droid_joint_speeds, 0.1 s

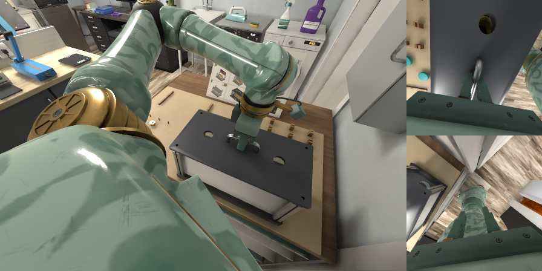R joints 120 37 -82 136 157 -111 146, 262 -121 1187, 0 0 -100, -17 -99 0, 38. L joints 113 59 -106 135 129 -101 46, 331 229 1067, -3 0 -100, -86 -51 3, 12. Torso joints 378. Base. Head 57 49. Camera 95 66 1411, 35 55 -76, 84 -54 0

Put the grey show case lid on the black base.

[0.00, 0.00, 0.00, 0.00, 0.00, 0.00, 0.00, 0.66, -0.08, -0.02, -0.01, -0.01, -0.11, 0.05, 0.00, 1.00, 0.000, 0.000, 0.000, 0.00, 0.00, 0.00]
